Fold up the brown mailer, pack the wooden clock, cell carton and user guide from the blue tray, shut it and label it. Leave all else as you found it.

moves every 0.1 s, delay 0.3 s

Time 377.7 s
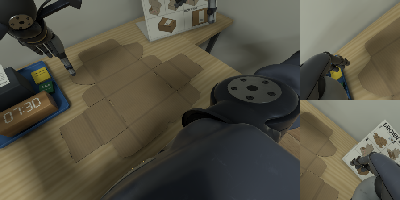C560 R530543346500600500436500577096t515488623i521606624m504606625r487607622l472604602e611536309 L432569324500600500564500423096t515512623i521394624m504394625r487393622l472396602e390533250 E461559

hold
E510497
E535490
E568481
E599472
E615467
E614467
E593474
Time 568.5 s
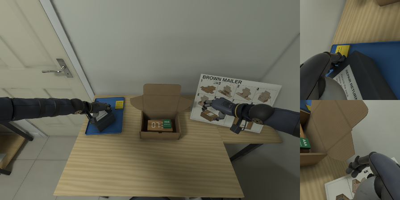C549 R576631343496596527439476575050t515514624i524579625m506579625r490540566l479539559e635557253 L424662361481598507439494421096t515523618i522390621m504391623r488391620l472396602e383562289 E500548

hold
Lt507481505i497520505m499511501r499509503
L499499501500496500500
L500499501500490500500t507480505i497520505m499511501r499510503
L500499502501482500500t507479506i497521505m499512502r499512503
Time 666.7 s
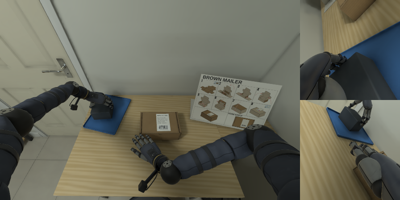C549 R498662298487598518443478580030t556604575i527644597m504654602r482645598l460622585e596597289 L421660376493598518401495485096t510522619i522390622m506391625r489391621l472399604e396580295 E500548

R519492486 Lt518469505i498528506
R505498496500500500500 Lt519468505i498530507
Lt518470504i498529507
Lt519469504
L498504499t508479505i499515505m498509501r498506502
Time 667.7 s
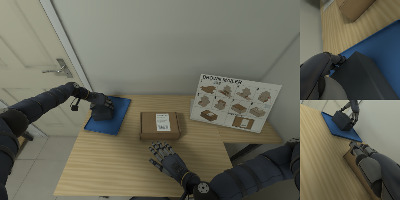C549 R515655286484596522444473579030t556604575i527644597m504654602r482645598l460623585e611593279 L421660375491598518401494485096t514522619i521386620m505390624r488390621l472399604e395580295 E500548

L499473498t501508494i500488490m500487489r500488491l499488491
L498468492500498500500t501507494i500491492m499488490r500491493l499490492
L497468483500496500500t499503497i500495496m499493495r500493494l499492493
L495471471500493500500t499500499l499494495e466475472
L494474461500492500500e464475464
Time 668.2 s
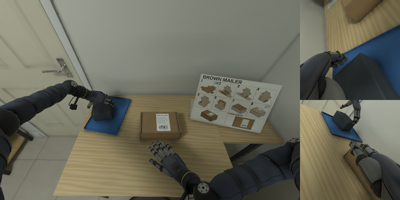C549 R515655286484596522444473579030t556604575i527644597m504654602r482645598l460623585e611593279 L421654374491598518402494481096t516528615i521381616m505382619r488382615l472389598e391576292 E500548

L493475457500492499500l500498498e467477461
L493476457499492499500
L494475458499492500500
L496480466499493500500
L498490482
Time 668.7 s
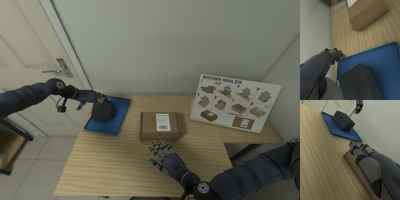C549 R515655286484596522444473579030t556604575i527644597m504654602r482645598l460623585e611593279 L418638356488598517405494468096t515531611i521376612m504375613r488375609l471380589e371561272 E500548

hold
hold
L500501501
L500500500500500500500
hold
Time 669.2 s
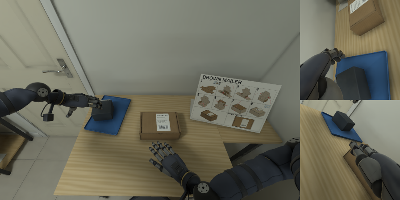C549 R515655287484596522444473579030t556604575i527644597m504654602r482645598l460623585e611593279 L416631345487598515408494461096t515531611i521376612m504375613r488375609l471380589e366558263 E500548

hold
hold
hold
hold
hold
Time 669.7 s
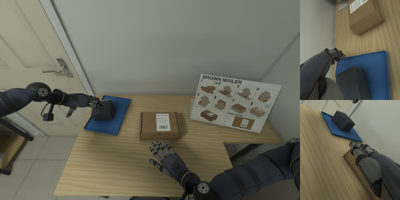C549 R515655286484596522444473579030t556604575i527644597m504654602r482645598l460623585e611593279 L416631345487598515408494461096t515531611i521376612m504375613r488375609l471380589e366558263 E500548

hold
hold
hold
hold
hold
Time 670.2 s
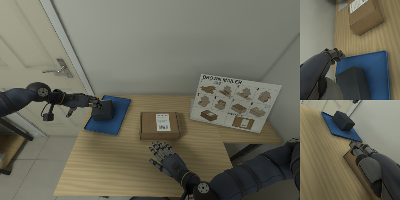C549 R515655286484596522444473579030t556604575i527644597m504654602r482645598l460623585e611593279 L416631345487598515408494461096t515531611i521376612m504375613r488375609l471380589e366558263 E500548

hold
hold
hold
hold
hold
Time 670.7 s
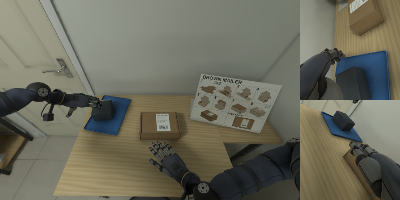C549 R515655286484596522444473579030t556604575i527644597m504654602r482645598l460623585e611593279 L416631345487598515408494461096t515531611i521376612m504375613r488375609l471380589e366558263 E500548

done
